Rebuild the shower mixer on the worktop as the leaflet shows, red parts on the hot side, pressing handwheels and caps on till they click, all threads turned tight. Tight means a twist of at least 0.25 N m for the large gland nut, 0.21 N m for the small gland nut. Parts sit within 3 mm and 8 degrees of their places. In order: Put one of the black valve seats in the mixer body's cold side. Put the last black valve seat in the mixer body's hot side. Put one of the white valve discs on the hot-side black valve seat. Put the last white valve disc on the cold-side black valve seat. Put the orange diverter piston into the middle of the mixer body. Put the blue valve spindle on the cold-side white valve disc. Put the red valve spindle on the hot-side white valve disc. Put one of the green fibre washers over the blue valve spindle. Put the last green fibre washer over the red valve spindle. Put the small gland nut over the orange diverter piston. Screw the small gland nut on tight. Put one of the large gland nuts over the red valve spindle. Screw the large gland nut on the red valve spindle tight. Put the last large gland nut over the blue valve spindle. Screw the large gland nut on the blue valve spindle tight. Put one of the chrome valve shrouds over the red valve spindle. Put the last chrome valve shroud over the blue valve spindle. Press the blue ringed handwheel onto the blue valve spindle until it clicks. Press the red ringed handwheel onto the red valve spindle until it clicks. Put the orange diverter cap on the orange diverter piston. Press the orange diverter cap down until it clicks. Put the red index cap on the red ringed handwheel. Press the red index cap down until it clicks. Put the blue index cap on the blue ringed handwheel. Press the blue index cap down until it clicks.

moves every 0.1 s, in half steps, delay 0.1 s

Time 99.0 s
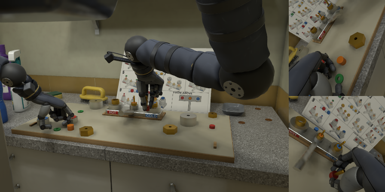C515 R502557447500600499532500595013t515531624i524559625m506560625r490542556l478542551e549517364 L428575441500600500421500438019t516477606i517429608m506456574r490460566l479461560e346480407

R432490585501472502500
R432490585501472502500
R433490584501474502500
R438492578502474499500
R444496570502472499500
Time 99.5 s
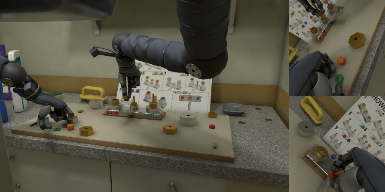C515 R483554471500600499507501600013t515532624i524559625m505560625r490543556l478542551e534510385 L428575441500600501421500438019t516477606i517429608m506456574r490460566l479461560e346480407

R457506555501472502500
R472514537501474502500
R487516519503482501500
R498510505503492501500
R502506499t502512497i498493498
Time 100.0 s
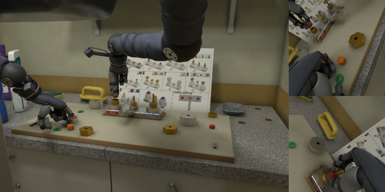C515 R473556484501600500483501599013t515532624i524559625m505560625r490543556l478542551e525503395 L428575441500600500421501438019t516477606i517429608m506456574r490460566l479461560e346480407

Rt501510497i498494498m501496498
hold
hold
R499502498500498500500
R499504498
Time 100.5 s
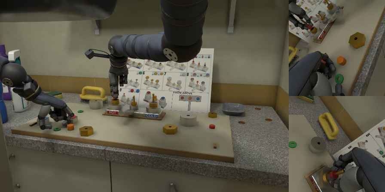C515 R473556484500600500482500598013t515531624i524559626m507560625r490543556l478542551e525503395 L428575441500600500421501438019t516477606i517429608m506456574r490460566l479461560e346480407

R501508497
R499512498
R500512500t501512497
R500508500i499493498
hold
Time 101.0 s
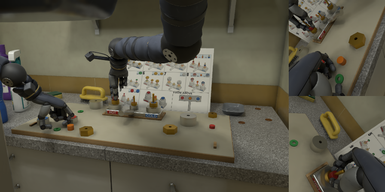C515 R473559484500600500481500598013t515531624i524559626m507560625r490543556l478542551e524504394 L428575441500600501421501438019t516477606i517429608m506456574r490460566l479461560e346480407

Rt502514496m499494498
R502504499498500501500t502515495i498492497
hold
hold
R502494499
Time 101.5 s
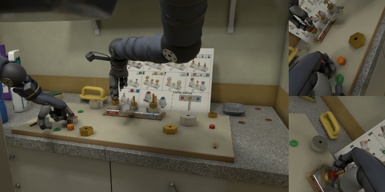C515 R473559484500600500481500598013t515532624i524559625m506560625r490543556l478542551e524504394 L428575441500600501421501438019t516477606i517429608m506456574r490460566l479461560e346480407

R502486499
R500486500
R500490500
Re506494504
hold
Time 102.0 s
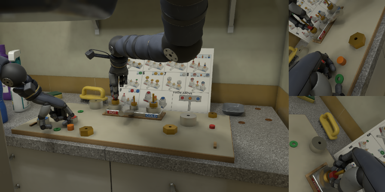C515 R473557484500600500481500598013t515532624i524559625m506560625r490543556l478542551e525503395 L428575441500600500421500438019t516477606i517429608m506456574r490460566l479461560e346480407

hold
hold
R500502500
R498504501
R498508501
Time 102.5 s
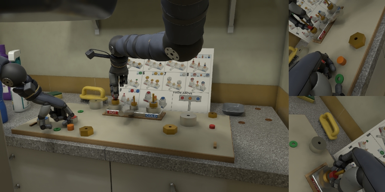C515 R473557484500600500481500598013t515532624i524559625m506560625r490543556l478542551e525503395 L428575441500600500421500438019t516477606i517429608m506456574r490460566l479461560e346480407

R500510500
R499510498
R499508498
hold
R502502499
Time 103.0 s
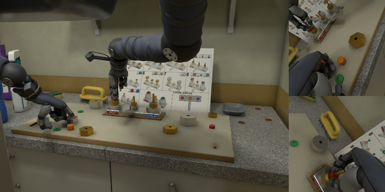C515 R473559484500600500481500598013t515532624i524559625m506560625r490543556l478542551e524503395 L428575441500600501421501438019t516477606i517429608m506456574r490460566l479461560e346480407

hold
hold
R502504499t500507498i499496499m500497499 L500508500t501496500i500505500
R502506499t500501500i500501500m500499500 L500516500498502501500
Rt500499500i500502500m500502500 L500516500t501496500i501505500
Rt500498500i500503500m500503500 L501512502i500505500
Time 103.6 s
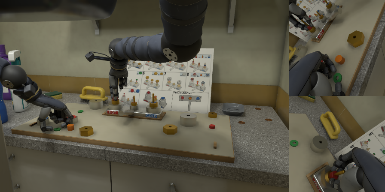C515 R473559484500600500481500598015t515530624i524559625m506560625r490543556l478542551e525503395 L427577441500600500421500439014t517474606i517433608m506456574r490460566l479461560e346481407

Rt500497499i500505500m500505500 Lt500498500i500505500
R503502501500502500500t501493499i500512500m500509500r500499502l500499501 L499506498t500498500i500504500
R503490501500504500500t501488500i501520500m500517500r500499504l501497503 Lt500497500i500505500
R500468500500506500500t500491500i500513500m500518500l501498505 Lt500501500i500502500
R498442501500512500500i500505500m500507500r500499506l500499503 Lt500499500r500500499l500500499
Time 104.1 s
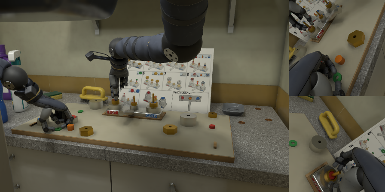C515 R473558484500600500483500599040t515520624i524575625m506575625r490542559l478539553e525503395 L428578442501600500421500439009t517471606i518437607m506456574r490460566l479461560e347482408

R506426498500516500500t500499500m501499500l500500502 Lt500497499i500503499m500500497r500500497l500500497
R534432495499518498500r500499504l500501503 Ll501500497
R564450491499520498500r500500502 L497504497t501497499i501504499m500500497r500500497
R587482487500520500500r500500502l501500502e559504480 L499494496m500500497r500500497l501499498
R598508484500520500500 L504482499501498502500m500500497r500500497l500500498
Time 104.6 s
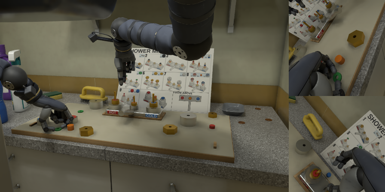C515 R482542482500600500499500600044t515517624i524577625m507577625r490541565l478540558e531502395 L428578441500600500421500439008t518470606i518437607m506456571r490460563l479461557e347482408

R600518483500520500500l500500501 L519466506500498500500t500497499i501505498m500500497r500500497l500500498
R600518483498520501500l500500501 L537456515500496500500m500500497l500500498
R600518483498520501500 L563458525
R600520483500520500500 L587466532500498500500m500499498r500499498l500499499
R600520485500520500500e548500467 L597470537500496500500e567516555
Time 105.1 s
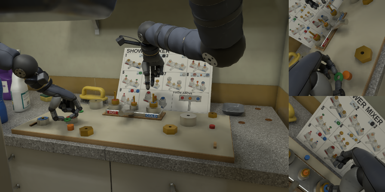C515 R510546478500600500518500598044t515517624i524577625m507577625r490541566l478539559e546505385 L438568445500600500422500437008t518470607i518438608m506456566r490460559l479460553e349481411

R600520485500520500500e547496469 L600472538
R598518484500520500500 L600472538500496500500m500500499r499499499l500499499
R598520484499520498500 L599472536500496500500
R598518484499520498500 L600472538
R600518483500520500500 L600472538500498500500
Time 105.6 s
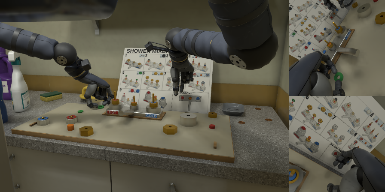C515 R537552473500600500537500593044t515517624i524577625m507577625r490541566l478539559e558505376 L466561455500600499425500434008t518470607i518438608m506455564r490458557l478459552e370485425

R600520483500520500500 L600472538500496500500
R598522484500520500500 L600472538502496499500e593496530
R590534484500520500500 L599474536502496499500e596492527
R580546486500520500500 L597474537e598490520
R550552491499520498500 L590476535500496500500
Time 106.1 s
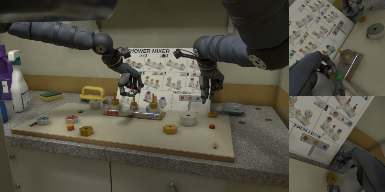C515 R563559469499600500554500584044t515517624i524577625m507577625r490541566l478539559e565504369 L493554466500600499427500432008t518470607i518438608m506456564r490458557l478459552e395485434

R522552497499518498500 L580480530
R504536499502512499500 L561492524502496499500
R497516499502508499500 L544504517
R497504499 L524510509502498499500
L507508502
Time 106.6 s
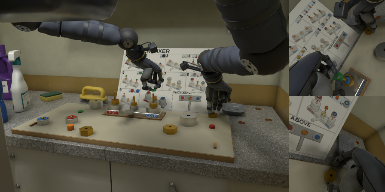C515 R568569468500600500564500577044t515517624i524577625m507577625r490541566l478539559e562507369 L511551472500600499429499430008t518470607i518438608m506456564r490458557l478459552e417483435

hold
L497502499
hold
hold
L498502501
L497504503
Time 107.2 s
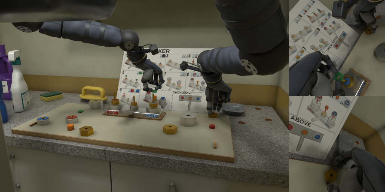C515 R568569468500600500564500577044t515517624i524577625m507577625r490541566l478539559e561507369 L511552472500600500429500430008t518470607i518438608m506456564r490458557l478459552e418484434

hold
L498502501
L497508499
L497516499
L500526500
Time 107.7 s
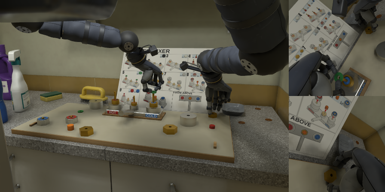C515 R568569468500600500564500577044t515517624i524577625m507577625r490541566l478539559e561507369 L510554473500600500429500430008t518470607i518438608m506456564r490458557l478459552e418485434

L501532502
L500532500
L500528500
L500518500
L499510498
